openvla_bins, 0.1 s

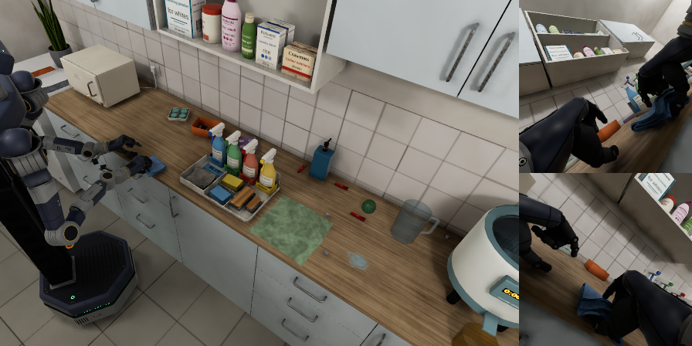R -564 -35 1658, 36 17 92, 48 -88 -2, 25, tips 15 17 125, 15 70 126, 6 44 74, -10 40 66, -21 39 59. L -643 -124 1719, 83 28 48, -53 66 53, 28, tips 15 -17 124, 15 -76 126, 6 -43 74, -10 -40 66, -21 -39 59. Base. Camera 1197, 7 -71 -70

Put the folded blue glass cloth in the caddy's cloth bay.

127 129 128 128 128 128 48 128 129 128 128 127 128 128 128 128 128 128 128 128 128 128 128 128 128 128 128 128 75 128 128 128 128 128 128 128 128 128 128 128 128 128 128 128 128 128 128
